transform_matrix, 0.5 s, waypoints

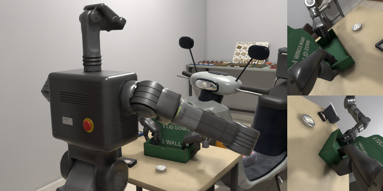R 462 -139 810, 31 25 -92, -15 96 22, 4, tips 14 40 122, 23 59 123, 5 59 124, -10 43 55, -22 42 51. L 450 70 814, 0 0 -100, -10 99 0, 3, tips 15 -33 124, 25 -51 125, 5 -52 124, -10 -43 56, -22 -42 51. Base. Camera -787 -795 1407, 79 58 -22, 58 -81 -4
right matrix: -0.939 -0.146 0.312 0.462 -0.066 0.965 0.254 -0.139 -0.338 0.218 -0.916 0.810; gripper: 0.004; thumb: 0.014 0.040 0.122; index: 0.023 0.059 0.123; middle: 0.005 0.059 0.124; ring: -0.010 0.043 0.055; little: -0.022 0.042 0.051
left matrix: -0.995 -0.102 0.002 0.450 -0.102 0.995 0.001 0.070 -0.002 0.000 -1.000 0.814; gripper: 0.003; thumb: 0.015 -0.033 0.124; index: 0.025 -0.051 0.125; middle: 0.005 -0.052 0.124; ring: -0.010 -0.043 0.056; little: -0.022 -0.042 0.051
base: 0.000 0.000 0.000

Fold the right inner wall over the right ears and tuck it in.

right matrix: -0.996 -0.069 0.053 0.464 -0.069 0.998 0.008 -0.135 -0.054 0.004 -0.999 0.804; gripper: 0.000; thumb: 0.019 0.071 0.106; index: 0.021 0.048 0.119; middle: 0.005 0.039 0.113; ring: -0.011 0.043 0.056; little: -0.021 0.041 0.052
left matrix: -0.995 -0.103 0.000 0.450 -0.103 0.995 0.003 0.070 0.000 0.003 -1.000 0.812; gripper: 0.000; thumb: 0.020 -0.071 0.104; index: 0.019 -0.034 0.115; middle: 0.004 -0.036 0.115; ring: -0.010 -0.042 0.057; little: -0.021 -0.041 0.051
